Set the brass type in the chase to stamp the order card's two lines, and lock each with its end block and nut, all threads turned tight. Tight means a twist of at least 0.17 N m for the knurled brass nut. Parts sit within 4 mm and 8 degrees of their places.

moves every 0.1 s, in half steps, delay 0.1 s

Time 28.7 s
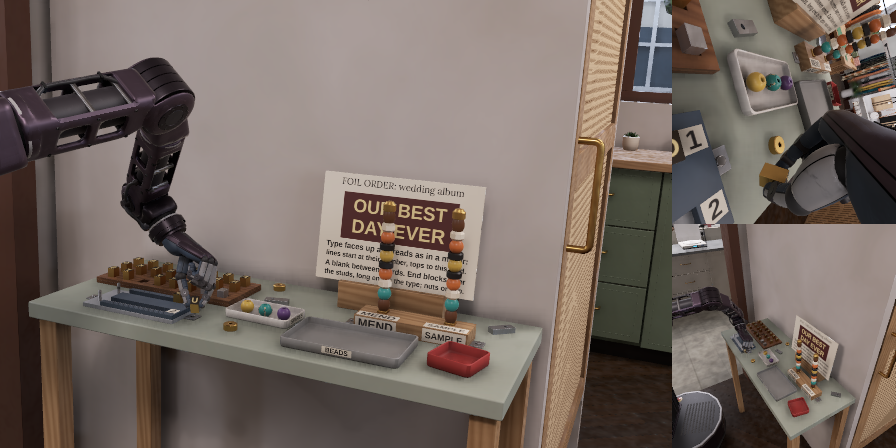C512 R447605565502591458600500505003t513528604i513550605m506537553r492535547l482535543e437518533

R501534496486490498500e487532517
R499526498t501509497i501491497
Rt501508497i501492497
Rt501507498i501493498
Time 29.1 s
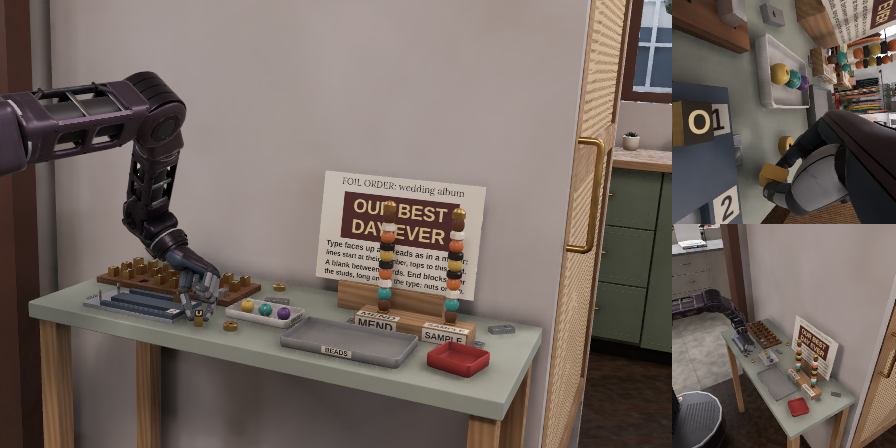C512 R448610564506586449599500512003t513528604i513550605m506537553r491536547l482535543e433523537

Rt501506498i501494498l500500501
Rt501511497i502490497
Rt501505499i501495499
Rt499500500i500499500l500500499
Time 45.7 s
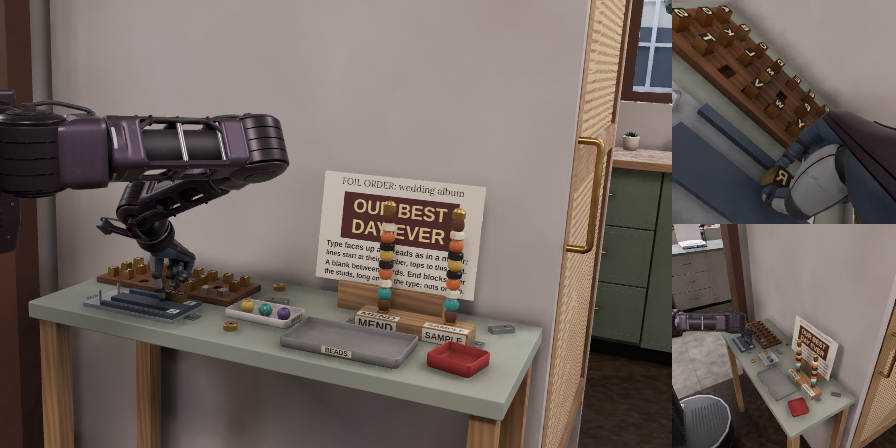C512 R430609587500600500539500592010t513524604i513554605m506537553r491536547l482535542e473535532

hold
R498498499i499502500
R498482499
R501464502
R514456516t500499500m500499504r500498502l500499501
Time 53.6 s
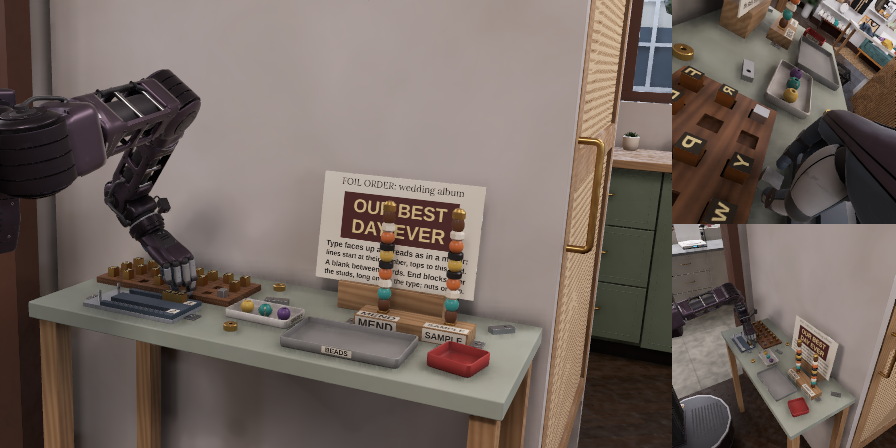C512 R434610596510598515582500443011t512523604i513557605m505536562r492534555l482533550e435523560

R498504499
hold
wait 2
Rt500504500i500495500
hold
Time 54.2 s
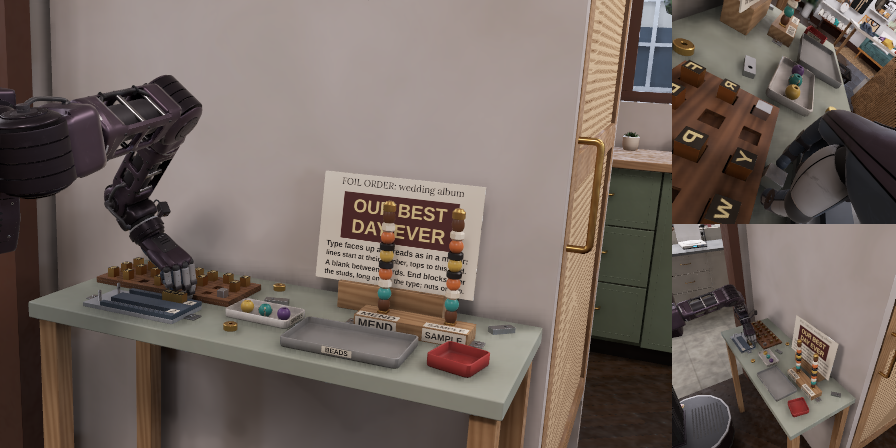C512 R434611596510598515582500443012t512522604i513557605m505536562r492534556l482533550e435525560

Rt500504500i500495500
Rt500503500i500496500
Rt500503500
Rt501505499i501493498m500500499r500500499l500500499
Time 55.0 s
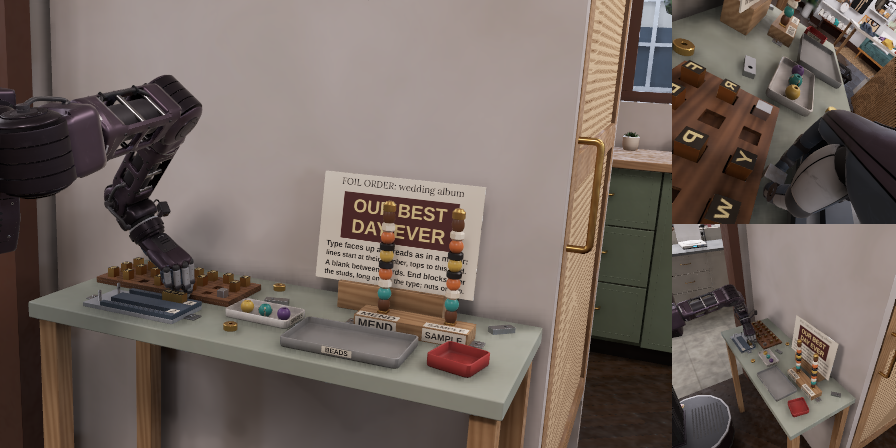C512 R434611596510598515582500443003t513528604i513549605m505536560r492534553l483533548e435525560

R498484499i503484493r500500498
R498456499m500500497r500500498l500500498e500462494
R497444497495488503500r500500498l500500498e503450490
R493458494488464507500e514460487
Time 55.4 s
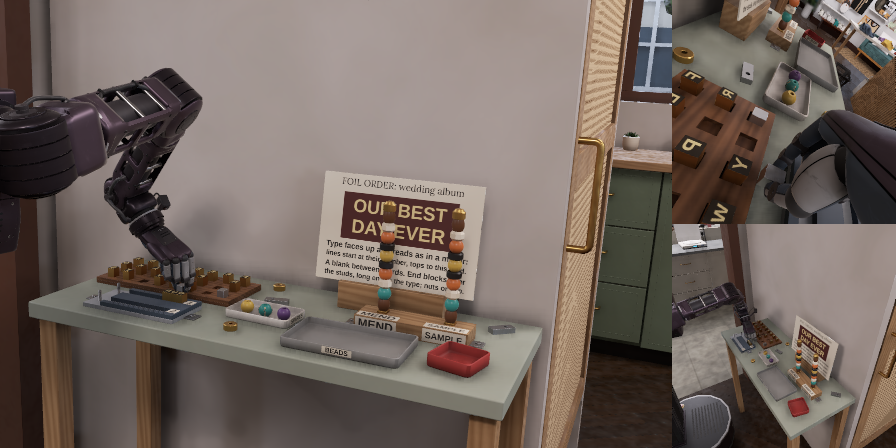C512 R434606596510598515583500444002t513528604i516549605m505537556r492534551l483533546e435522560

R488480490476440510500m500500498r500500498l500500498e522480488
R482490489468422512500e524490488
R479492488462414508500e517490490
R475494487460410503500t504515495m500501498r499501499l500501499e510494494
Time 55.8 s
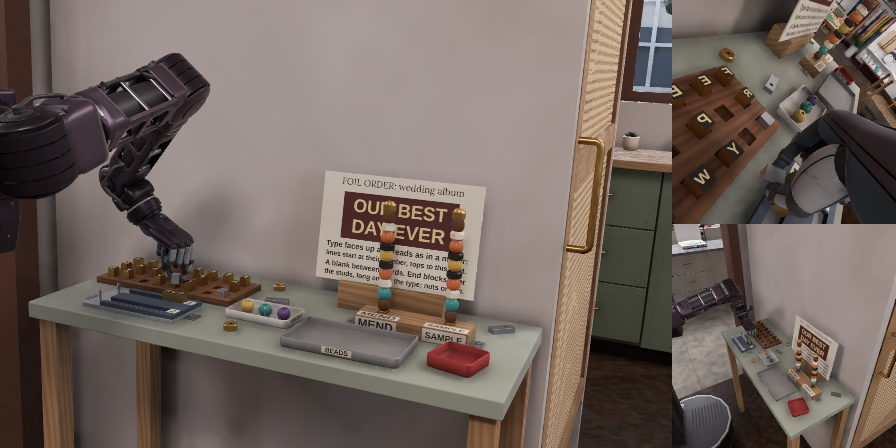C512 R432602594500600500598500482002t512528603i516549605m505537554r492534549l482533544e439516557

R473496486460410495500e498494499
R469500485462410489500e489496503
R469500485465412486500e482494505
R468502482466412480500t504516494r500501499l500501499e477494508
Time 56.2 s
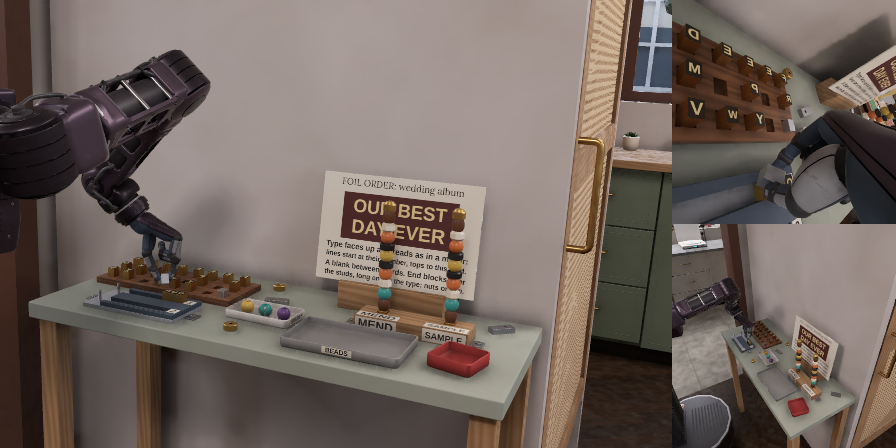C512 R427602590512596476591499542003t513528604i516549605m505538553r491534548l482534543e439515557

R468502481470412475500e468492510
R466504480475410470500e464492511
R466506480480410467500e457492511
R469508479485410465500
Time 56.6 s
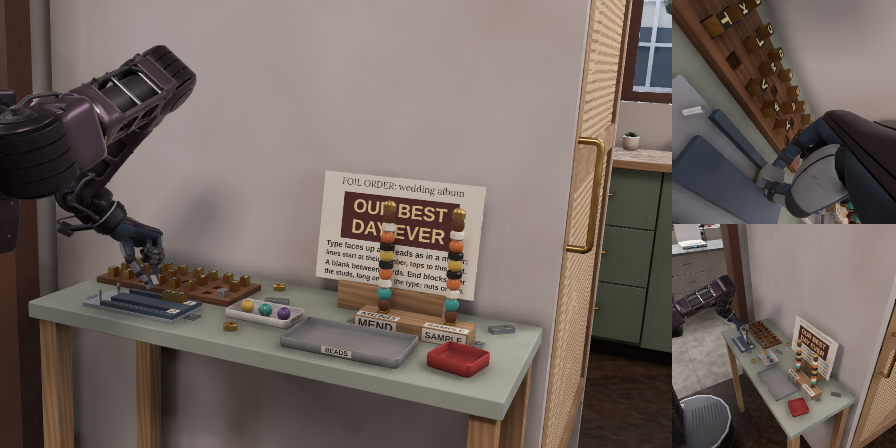C512 R422602587544586475550499587003t513528604i516549605m505538553r491535547l482535543e433514558

R473510478489416464500
R480512482495426467500e441496510
R487512488498448479500t505516494r500501500e452498507
R493512494499472489500e467504505
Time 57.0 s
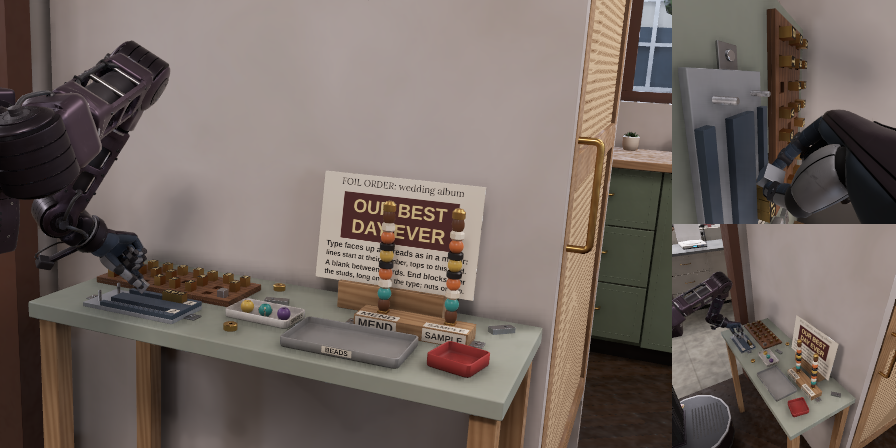C512 R418604584570571502498500600003t513528604i516549605m505538553r491535547l482535543e423513561

R499512498
R501514498
R500512500
hold
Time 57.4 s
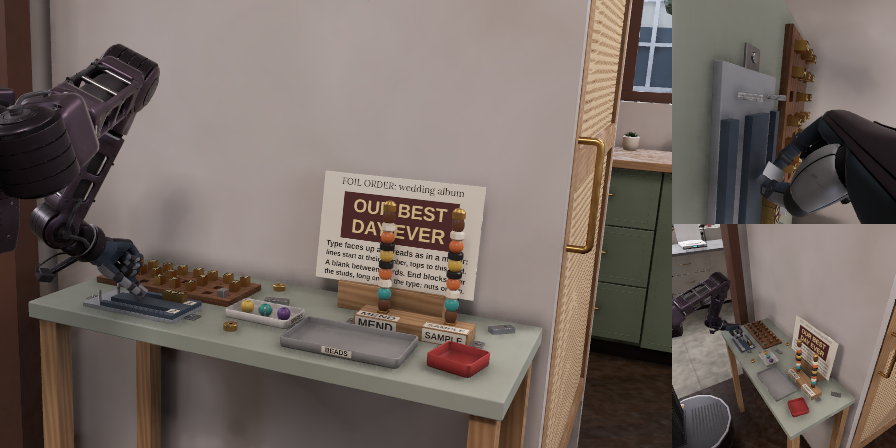C512 R418606584572570507490500600003t516528604i516549605m505538553r492536547l482535542e419514562

hold
hold
Rt502513496i500487495
Rt501504499i500496499
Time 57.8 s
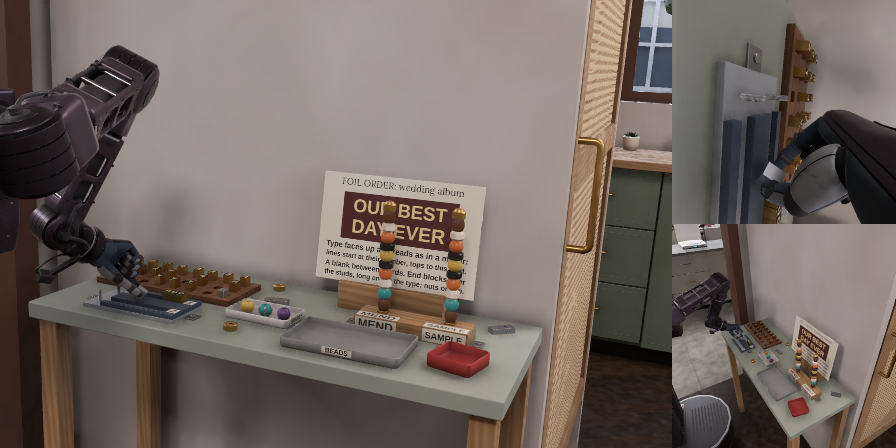C512 R418606584572570507491500600003t516528604i516549605m505538553r492536547l482535542e419514562

R498500499t500499500i500501500
Rt500497500i500503500
Rt501495500i501505500
Rt499493500i499508500m500499504r500498502l500500502
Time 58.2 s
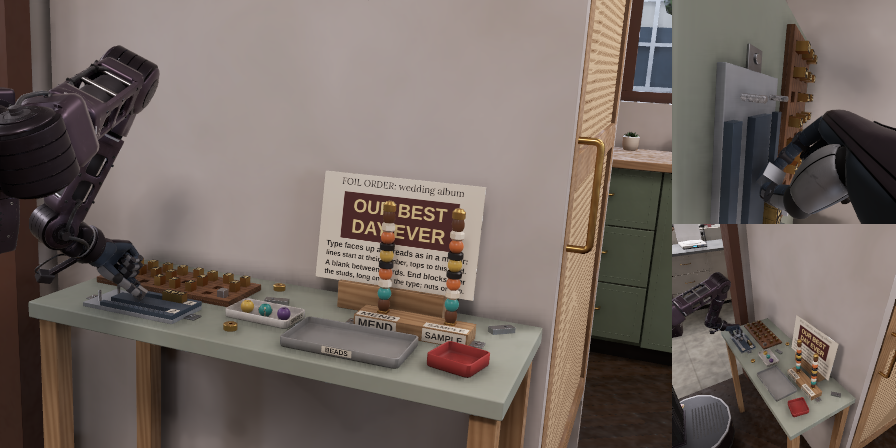C512 R418607584571570506491500600007t515525604i516551605m505538553r492536547l482535542e419514562

Rt498496500i498506500m500500505r500498503l500499503
Ri497504500m500500505r500498506l501498505
Rt498500500m500500505l500499503
R498500499m500500504
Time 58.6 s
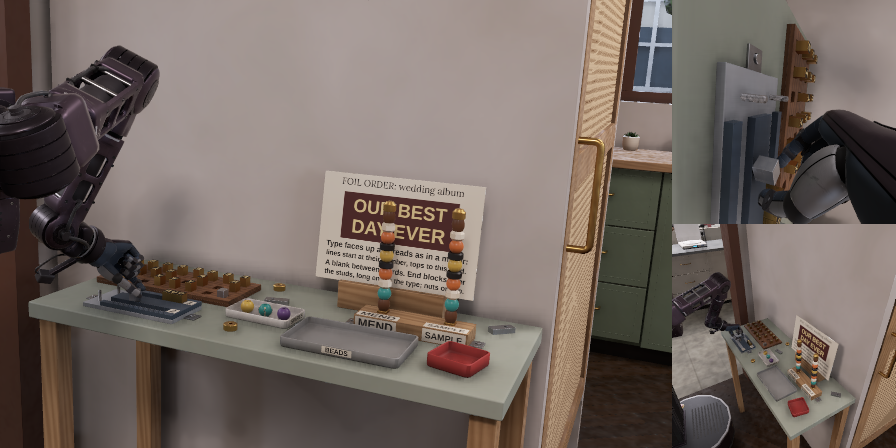C512 R418607584571570506491500600015t514520604i514558605m505537558r492534552l482533546e419514562

R498494499m500500504r500500502l500500501
R498468499m500500502r500500502
R502444501500504500500l500500501e519452483
R502448501501524511500l500500501e536462481
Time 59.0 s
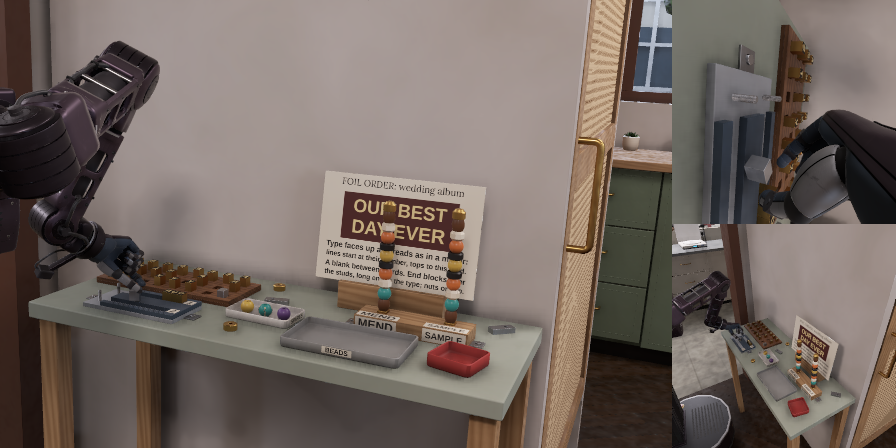C512 R418603584571570506491500600015t513520604i513558605m505537562r492534555l482533548e419513561

R503472503502546523500l500500501e547486486
R501488504505566535500l501500501e546500490
R501492504508578540500l501500501e540506492
R499498502514584539500e535508493
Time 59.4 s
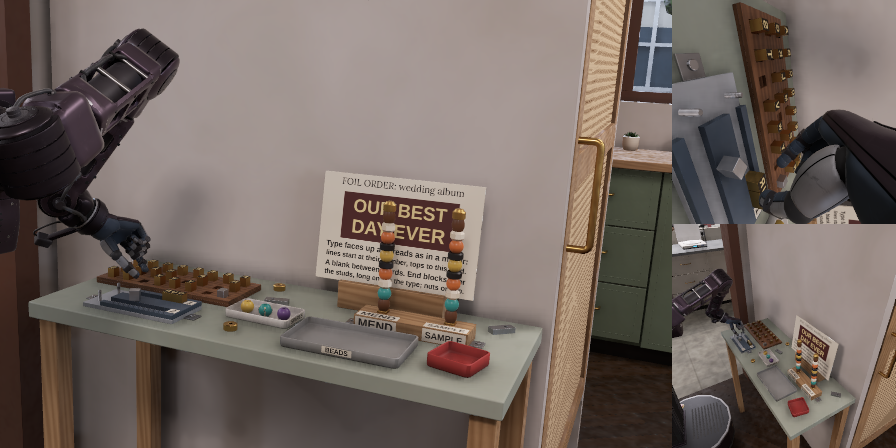C512 R418598584557581486524499597015t513520604i513558605m505537562r492534555l482533549e427508558

R501502498521586537500l500500501
R501508496528586535500e526514497
R503508497531586530500e524510496
R501508496536586527500e515510498
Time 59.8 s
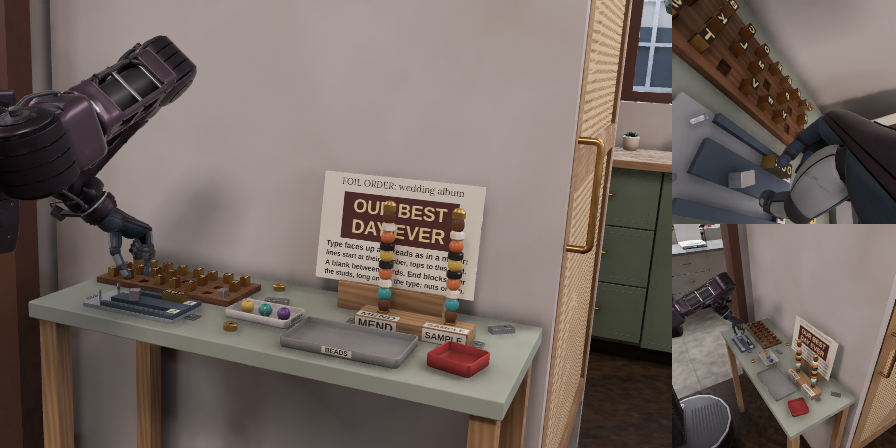C512 R417599583523594476573499568015t513520604i513558605m505537562r492534555l482533550e434510557

R501508496538584521500e511510499
R500508494535576514500e504508501
R502506494531564507500e497508503
R499502496520540504500
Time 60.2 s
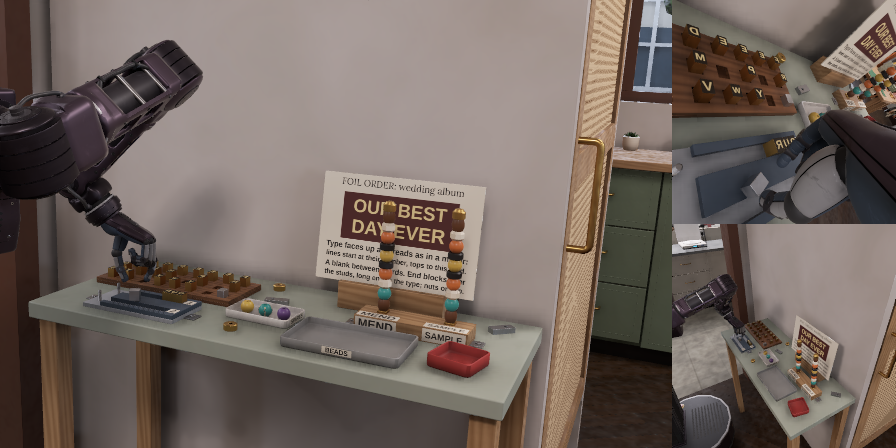C512 R417601583501600494598500520015t513520604i513558605m505537562r492534555l482533550e436512557

hold
R498500499
hold
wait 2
R496514501
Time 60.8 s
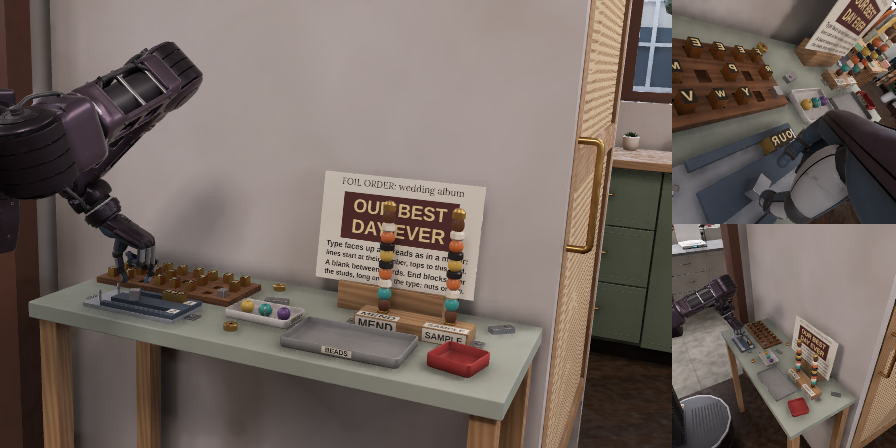C512 R417601583500600500600500508015t513520604i513558605m505537562r492534555l482533550e436512557

R493526502
R494532500
R496524501
R498514499
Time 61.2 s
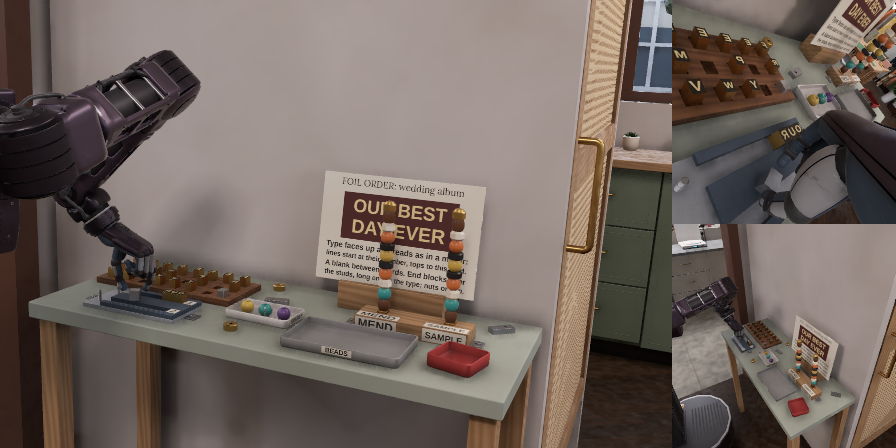C512 R416606583500600499600500508015t513520604i513558605m505537562r492534555l482533550e435515558

R498504499
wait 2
Rt500504500i500496500
hold
Ri500496500
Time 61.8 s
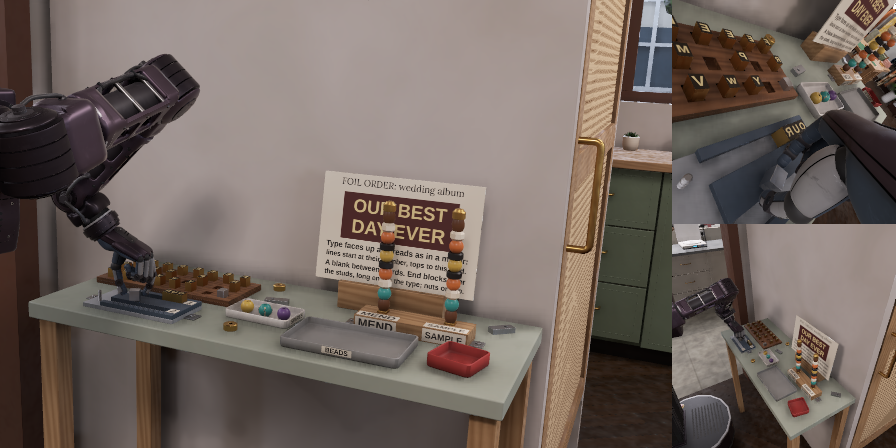C512 R416607584500600500600500508014t513521604i513558605m505537562r492534555l482533550e435517559

Rt500503500i500496500
Rt500499500i499500500
Rt500505499i500494498
Rt501511497i502488496m500500497r500500498l500500498
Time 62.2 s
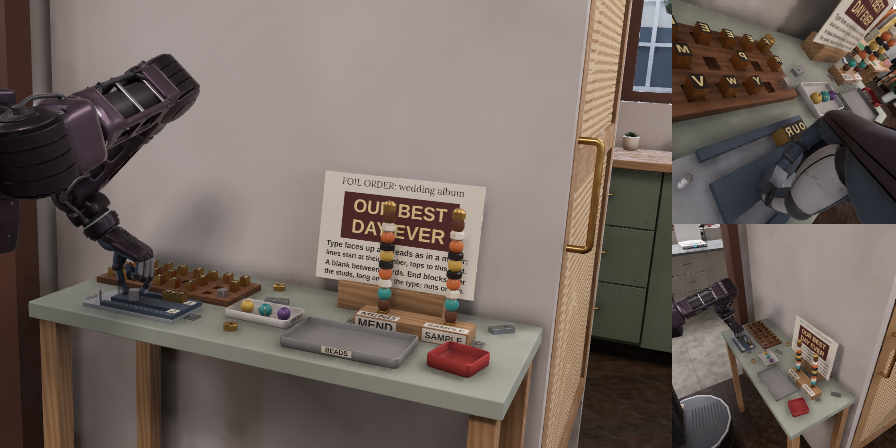C512 R416607584500600500600500508009t513524604i513554605m505537562r492534555l482533550e435517559

Rt501518495i503482494l501500498
Rr500500497
Ri502485494m500500497l501500498
R498488499t502516494r500500498
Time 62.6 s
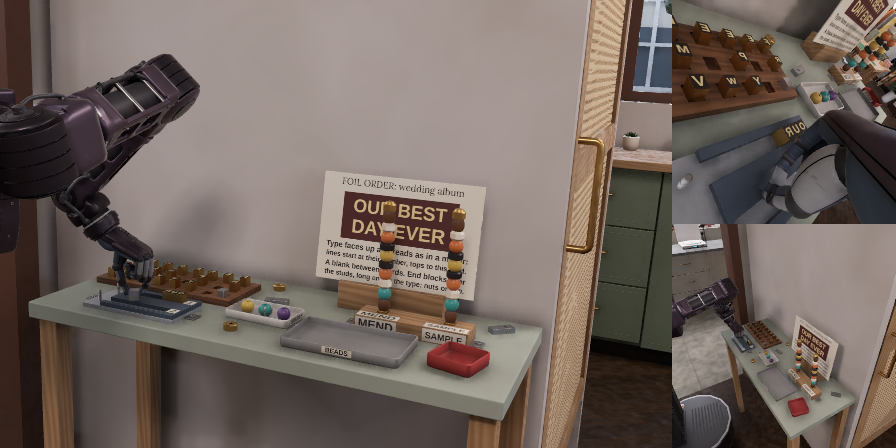C512 R416607584500600500600500508006t513526604i513551605m506537559r492534553l483533548e435517559

R498464499i503485494m500500497r500500498l500500498
R502452501500488500500t502515495i503486495m500500497r500500498l500500498
R506456502500464500500e531470480
R515472506500436500500t502516495i502484494m500500498r500500498l500500498e545476473
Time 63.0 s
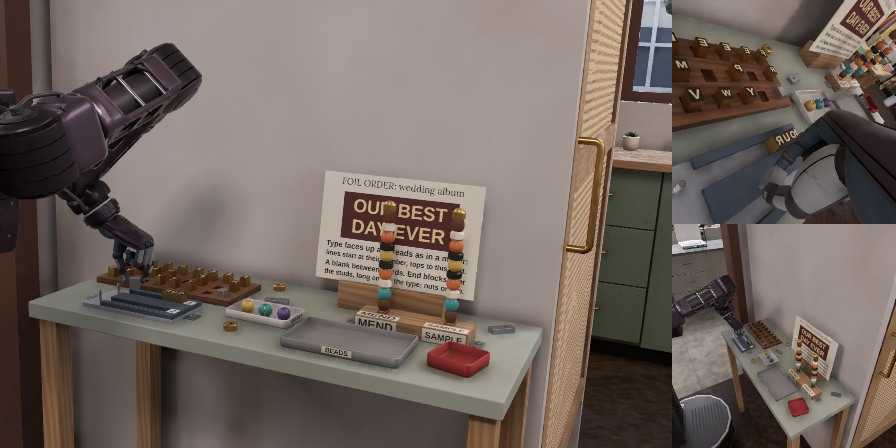C512 R416600584500600500599500513006t513526604i514551605m506537555r492533551l482533546e436513557

R529482514500418500500e558476464
R536494521500408500500m500501498r500501498l500501498
R536504519500406500500e587506450
R529514514502410501500e601538443
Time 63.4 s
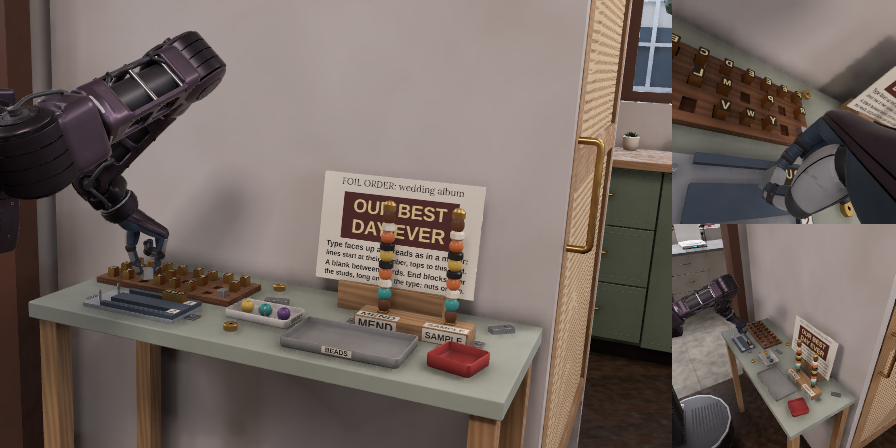C512 R422598587500600499578500563006t513526604i514551605m506538553r492534548l482534544e446508551

R520522510502420501500e597554444
R511528505502442501500i502485494r500501499l500501500e573560456
R506532500500470500500e550562470
R502528499e527550487
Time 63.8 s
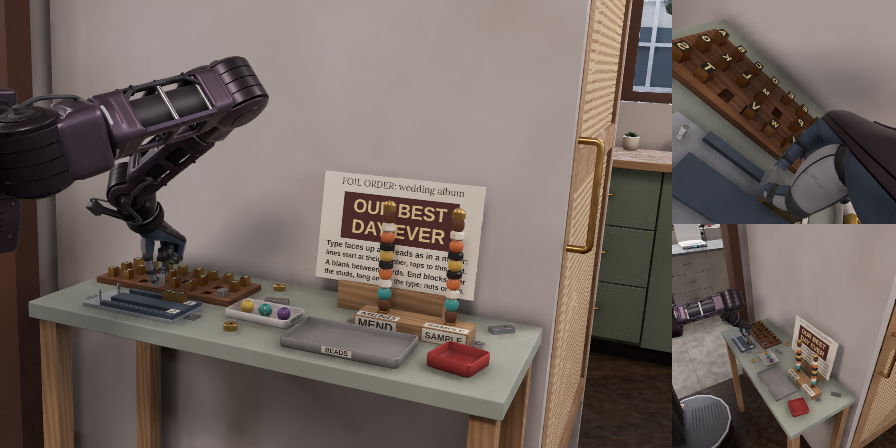C512 R426602589500600500539500592006t513526604i513551605m506538553r492535548l482535543e463516541

R501516498
R498504499502500501500r499501499
hold
hold
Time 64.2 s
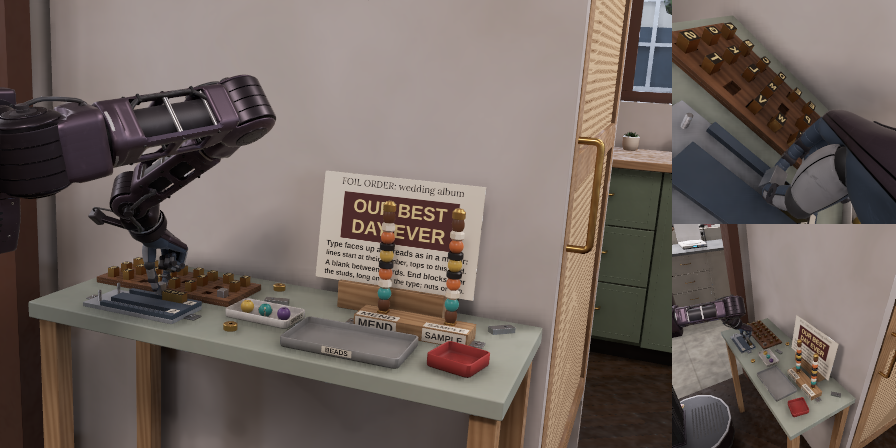C512 R426605588500600500538500592006t513526604i513551605m506538553r492536547l482535543e466522539

R498506501
R498512501
R498516499
R499516498
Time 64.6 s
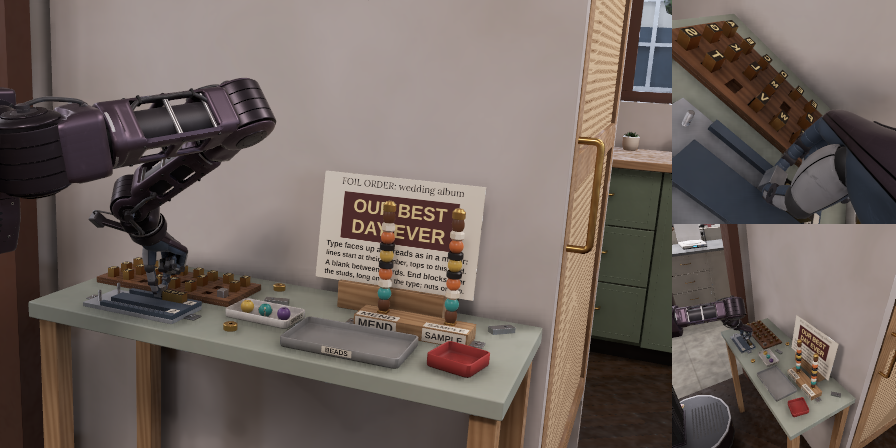C512 R426607588500600500538500592006t513526604i513551605m506538553r491536547l482535543e466524539

R501512498
R502508499
hold
hold
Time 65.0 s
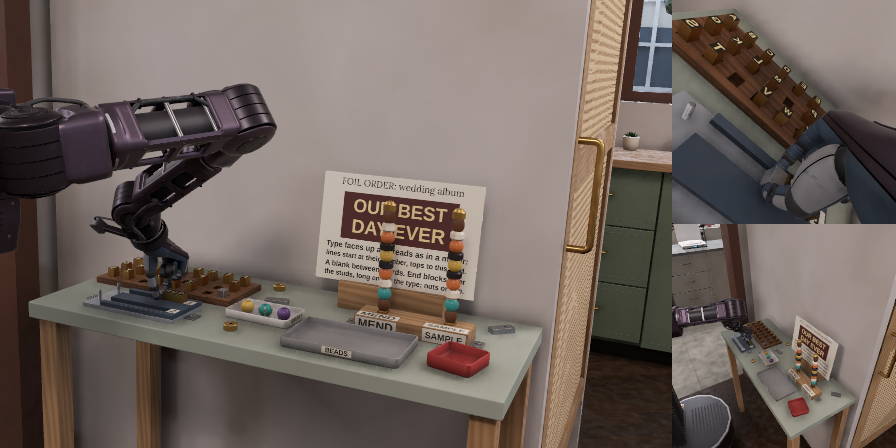C512 R427609588500600500538500592006t513526604i513551605m506538553r491536547l482535543e467526539

hold
Rt501508498i501492498
Rt500501500i500499500
Rt500498500i500502500
Rt500496500i500504500
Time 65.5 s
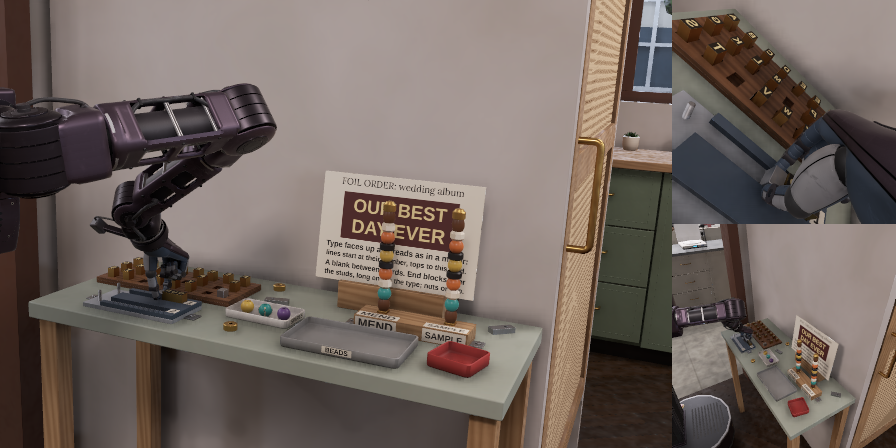C512 R427609588500600500538500592008t513525604i513552605m506538553r491536547l482535543e467526539

hold
hold
Ri500502500
Rt500498500
R498490499i500502500
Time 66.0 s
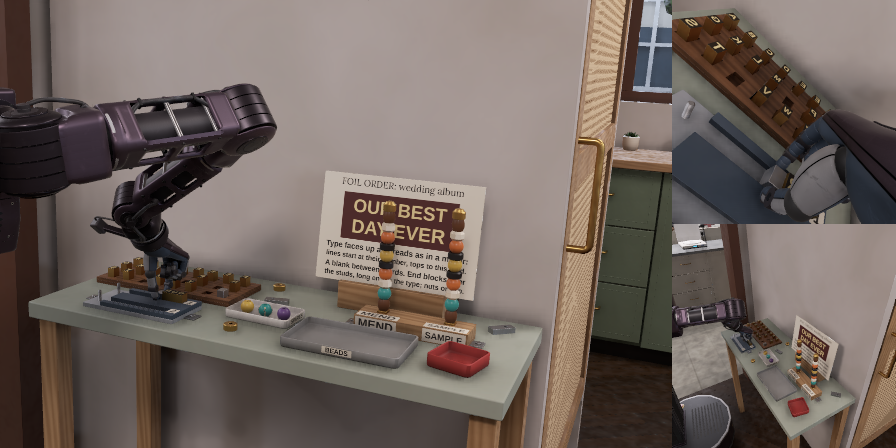C512 R427609588500600500538500592011t513523604i513555605m506538553r491536547l482535543e467526539

R498474499t500498500
R494462515m500499502r500500501l500500501
R484462543m500500505r500498505l500500503
R472470577m500500505r500499504l500499503
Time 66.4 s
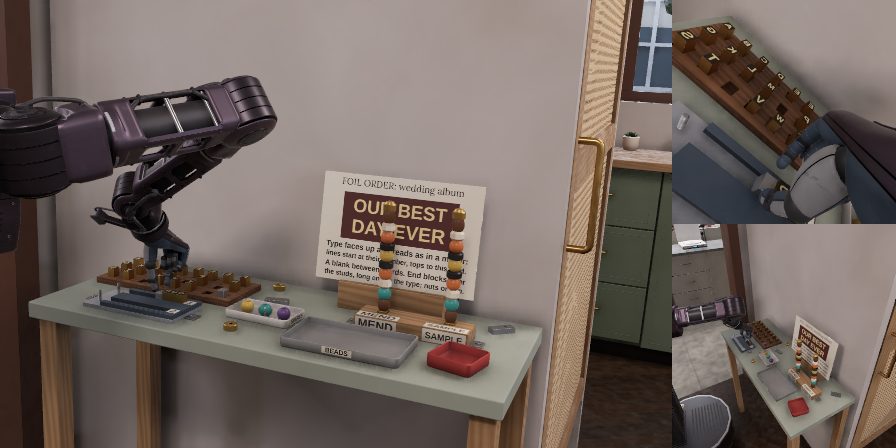C512 R427604590500600500538500592014t513521604i513557605m506537554r491536547l482535543e467523539

R462480604t499500500i499501500m500500505r500498504l501498505e447500549
R457486621m500500504r500500504l501498503e448538552
R457492623i500501501m500500502r500500504e444556553
R459498623m499500502l500500501e430554555
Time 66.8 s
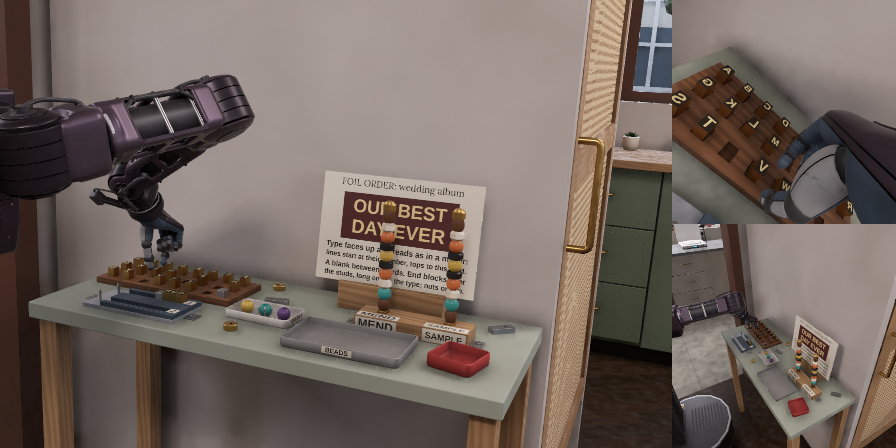C512 R420600610500600499538501592014t513521604i512558605m506537560r491534553l482533548e458523547

R457504621l500500502e413544557
R462512606
R471520581m500500501
R482520549e460570516
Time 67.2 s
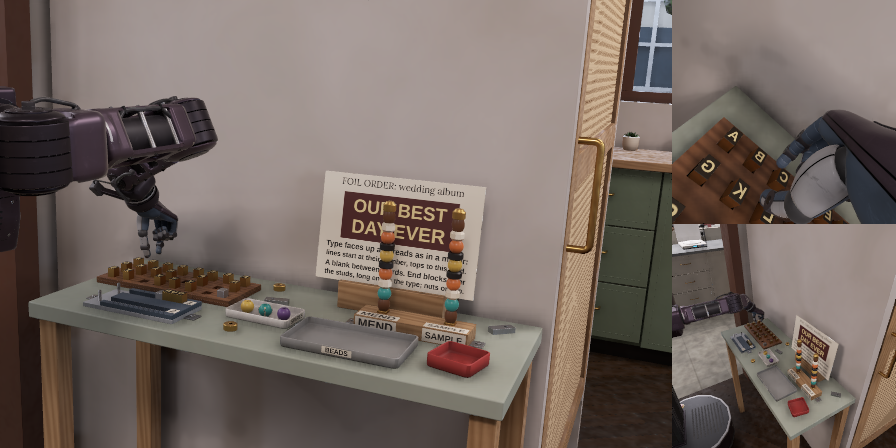C512 R412601632500600499538501592014t512521604i513558606m505537561r491534555l482533550e442532558

R492512523e484554506
R501506504502502499500m500500501
hold
hold
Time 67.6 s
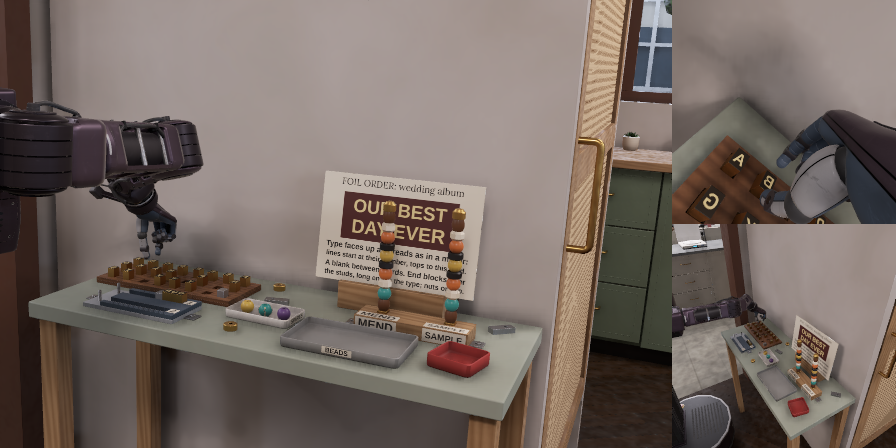C512 R411604637500600500539500592014t512521604i513558606m505537562r491534555l482533550e437541560

hold
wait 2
R498502499
hold
hold
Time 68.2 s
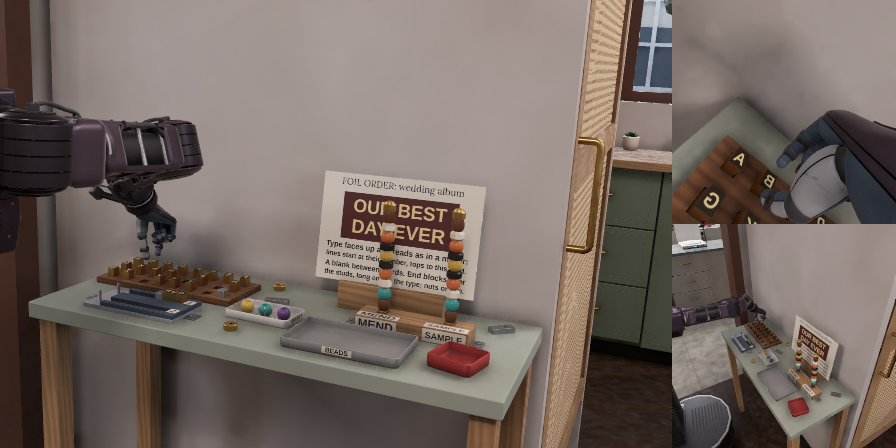C512 R411604637500600500539500592014t512521604i513558606m505537562r491534555l482533550e437541560

R499498498
hold
R501500498
R500512500e498518499
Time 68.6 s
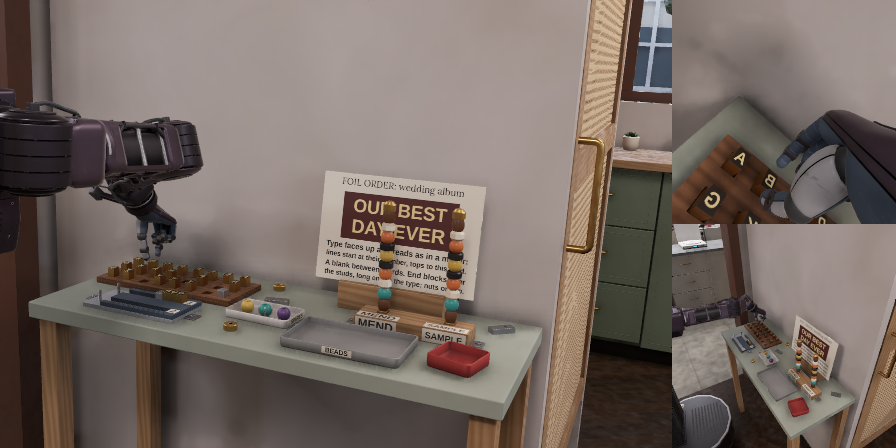C512 R411604637500600500539500592014t512521604i513558606m505537562r491534555l482533550e437541560

R498522501500502500500e494532498
R498526501e492536500
R498522499e497528495
R499514498
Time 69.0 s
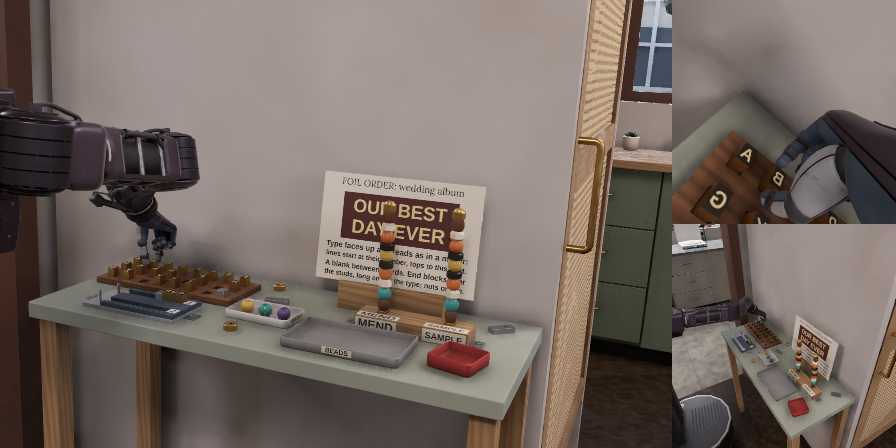C512 R411608637500600500540500592014t512521604i513558606m505537562r491534555l482533550e436546559

hold
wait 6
Rt500504501i500494500
R498498499
Rt500504500e501508498
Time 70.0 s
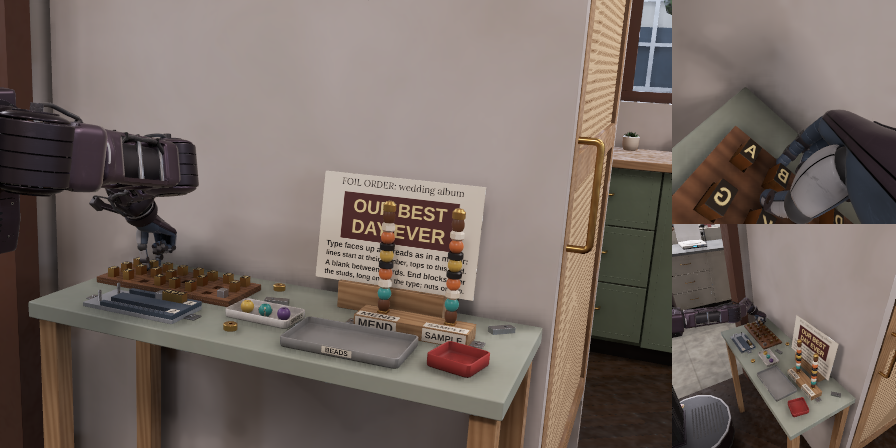C512 R411609637500600500540500592013t512522604i513557606m505537562r491534555l482533550e436548559

Rt500503499i500495499
Ri500498499
R499498498t500503500
R499486498t500502500i500497499e505506497
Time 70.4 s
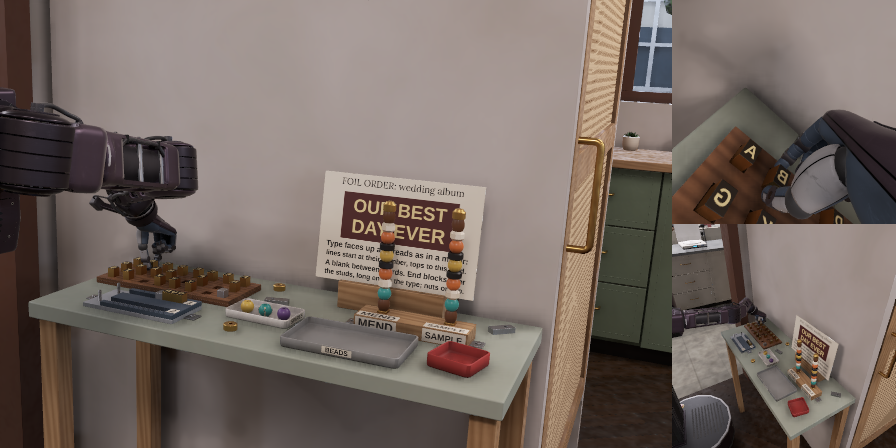C512 R411609637500600500540500592008t513524604i513553606m505537562r491534555l482533550e436549559

R499462498t501507498i501491498m500499499l500500499e512498495
R501450484t501513496i502486496m500500497r500500497l501500498
R508454458t501514495i502485495
R516466428t501512497i502488496m500500497l501500498e573468471
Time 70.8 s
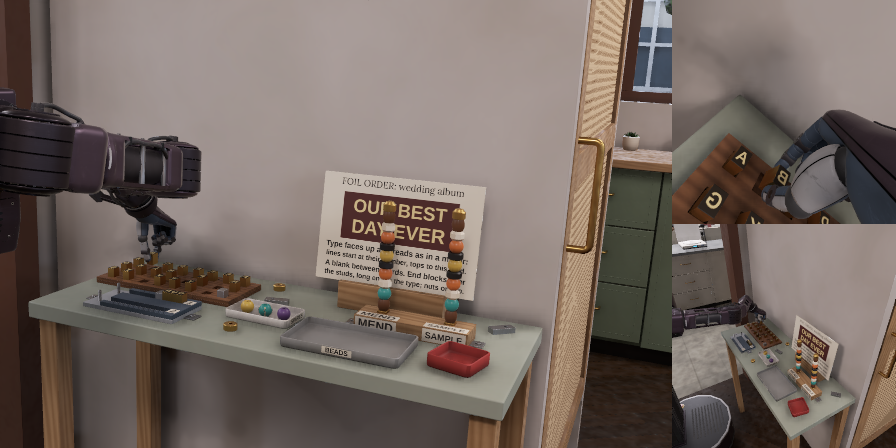C512 R411604636500600500540500592006t513525604i513551605m505537561r491534555l482533549e439548558

R524476401t501509497i502491497m500500497r500500498l501500498e586454460
R526484385t501508498i502492498r500500498e583440455
R529492377t501507498i501493498m500500497r500500498l500500498e576430453
R526498379498498501500t501506498i500494498r500500498l500500498
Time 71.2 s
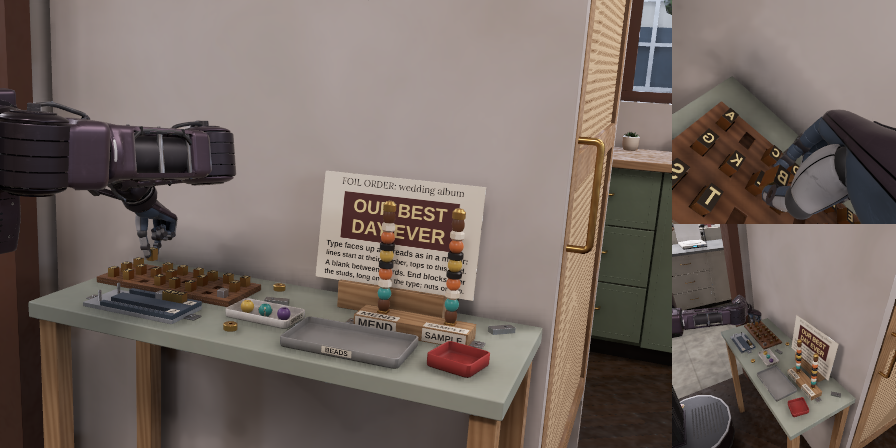C512 R415599620500600501540499592007t513525604i514551605m505537557r491534552l483533547e454540551

R528504379t501505499i500494498m500500498r500501498e550436454
R524510393i500495499l500501499
R518516414t501508498i501493498e530472467
R511526445t500509497i501492497r500501499e516496482
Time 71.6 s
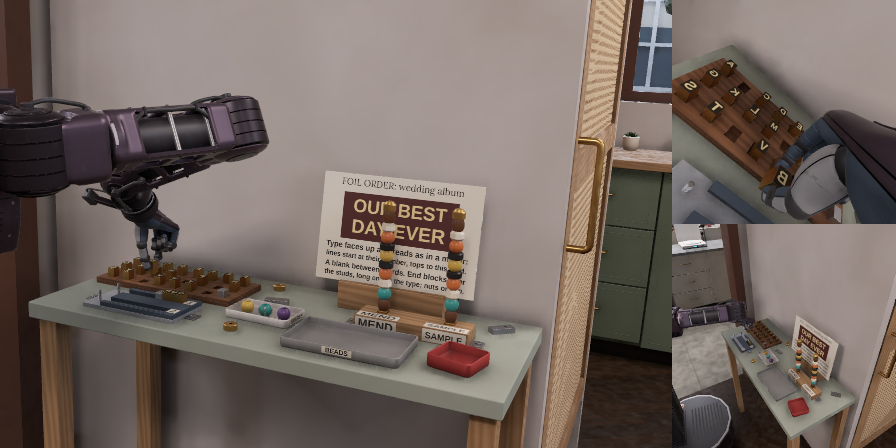C512 R421599597500600502539499592007t513524604i513551605m505537555r492535549l482533545e465529541

R508532473t500507498i501493498m500500499l500501499e503496497
R505528491t500506499i501494499
R501518498t501509498i501491497
R499506498498500499500t501512497i502488496r500500499
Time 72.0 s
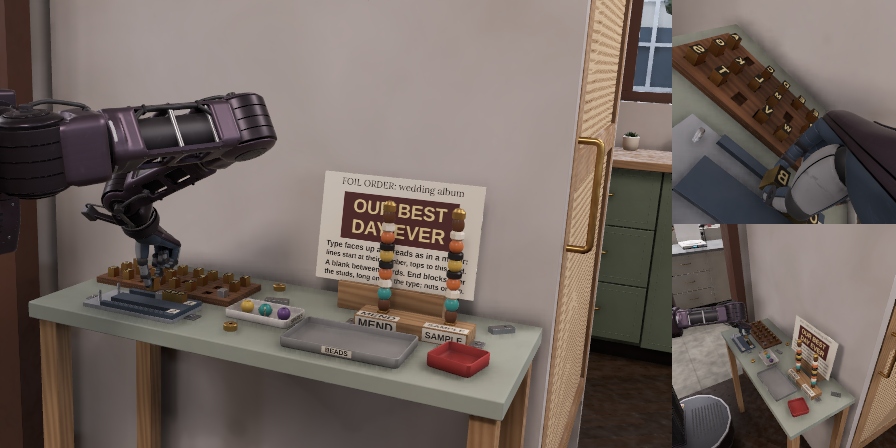C512 R423604590500600501539500592007t512525604i513551606m505537554r492536549l482535544e467529539

Rt501509498i501491497
Rt501507498i501494498
Rt501505499i501496499
R497504503500502500500t501504499i501497499m500500502r500500502l500499501
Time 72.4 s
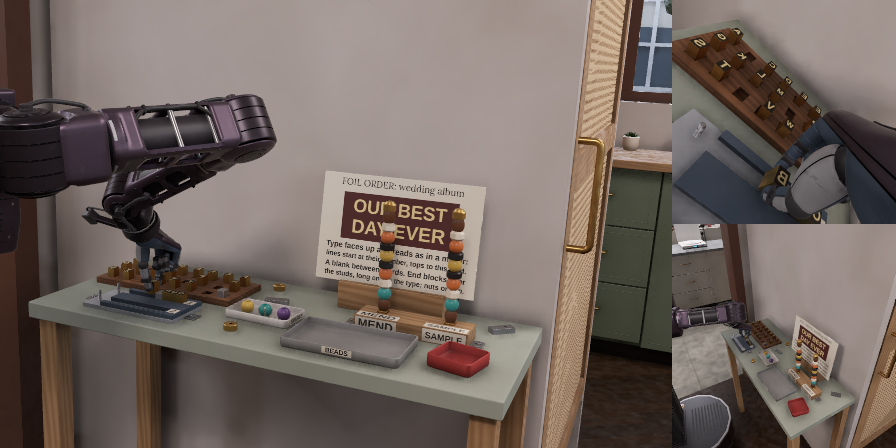C512 R423605590500600500539500592007t512525604i513551605m505537554r492535548l482535544e467529539

R499508504500504500500l501499502
R499514504i500496499m500500503r500499503
R500516500t500505499i500494499
R501514498t500507498i500492498m500500501r499500500
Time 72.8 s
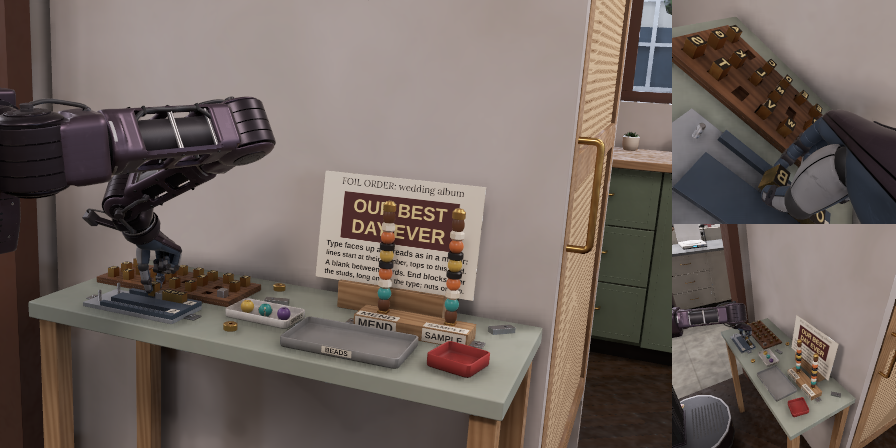C512 R423607590500600500540500591007t513525604i513552606m505537556r492535550l482534545e467530540

R503508497i501493498m500500499r500501499l500501499
hold
Rt501506499i501495499
Rt501505499i501496499m500500501r500499500l500499501
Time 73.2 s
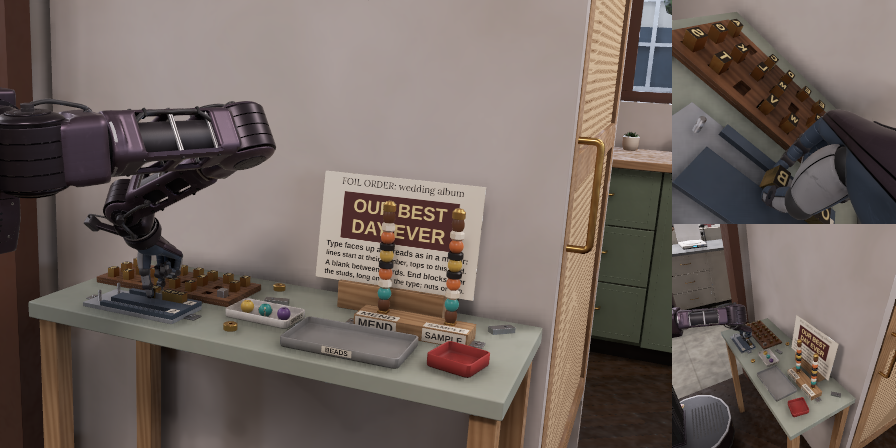C512 R424608590500600500540500592007t513525604i513551606m505537556r492535550l482534545e467532540

Rr500499501
Rt500504499i500497499m500500502r500499502l500499502
R498502499t500502500i500498500m500500501r500500501l500500501
Rt499500500i499500500m500500499r500501499l500501499
Rt500498500i500502500
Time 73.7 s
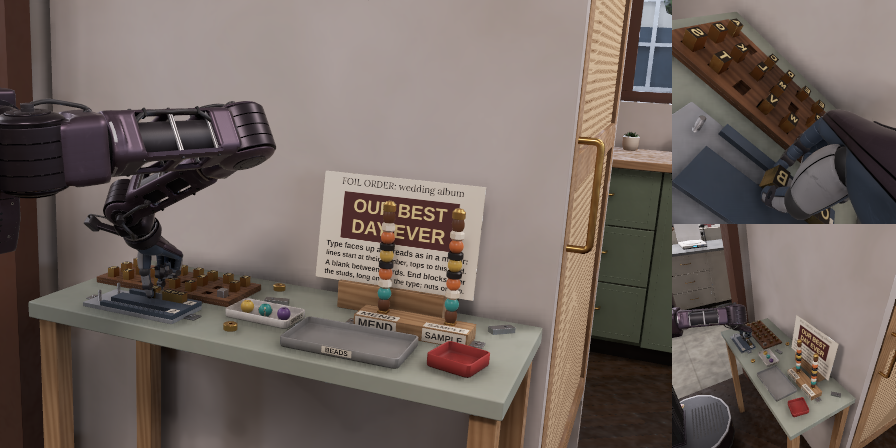C512 R424608590500600500540500592008t513524605i513551606m505537558r492534551l482533547e467532540

Rt500496500i500505500
Rt500495500i500508500m500500501r500499501l500500501
Rt500497500i499509500m500500502r500498503
Rt500501500i499508500
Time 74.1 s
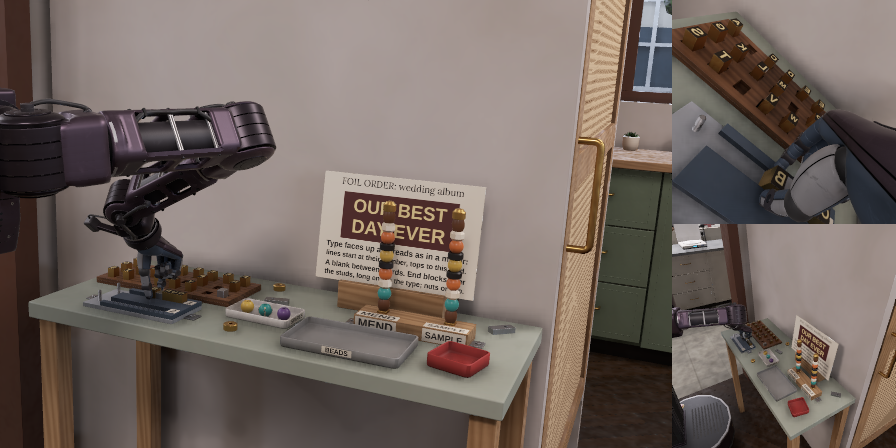C512 R424609590500600500540500592013t513520605i513553605m505537557r492535550l482534545e467532540

Ri499506500m500500502r500499502l500500501
R498490501i499500500m500500502r500500503l501499503
R498472501i500497500m500500504
R504460516l501499503
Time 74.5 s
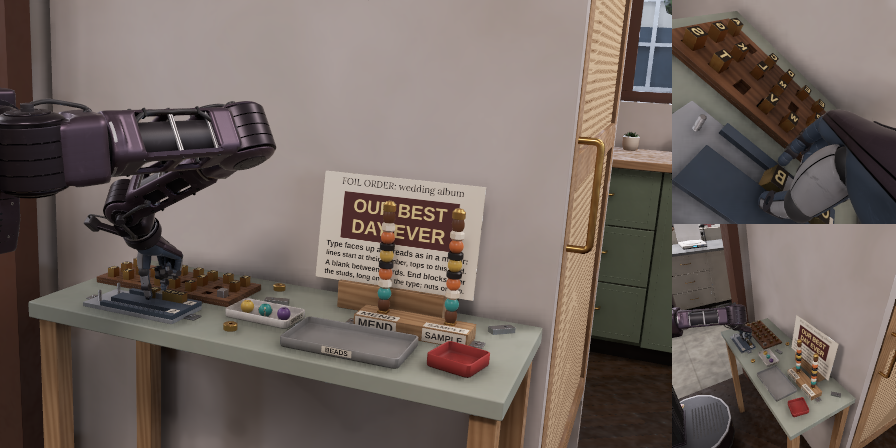C512 R424608590500600499540501591017t513520605i512561605m505537559r492533554l482534547e467531540

R513462543m500500502l500500501
R524470577l500500501
R531480604501498498500
R535488618
